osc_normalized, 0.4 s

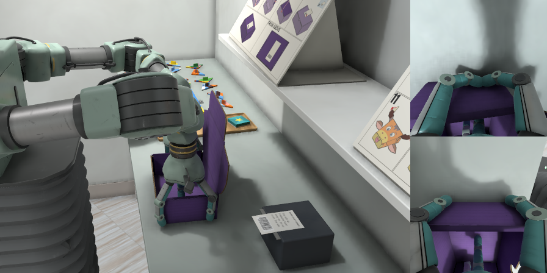R 462 -68 778, 0 -2 -100, -88 47 -1, 111, tips 0 -62 146, 54 31 147, -59 32 146. L 487 131 771, 14 3 -99, 83 54 13, 10, tips 0 13 129, 4 3 130, -18 -9 131. Base. Camera 388 -908 1386, 13 89 -44, 99 -14 1

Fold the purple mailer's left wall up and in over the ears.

[0.000, 0.000, 0.000, 0.000, 0.000, 0.000, -0.55, 0.000, 0.000, 0.000, 0.000, 0.000, 0.000, 0.000, 0.000, 0.000, 0.000, 0.000, 0.000, 0.000, 0.000, 0.000, 0.85, 0.000, 0.069, 0.038, 0.080, -0.051, 0.081, -0.086, -0.048, 0.062, 0.000, 0.000, 0.000]
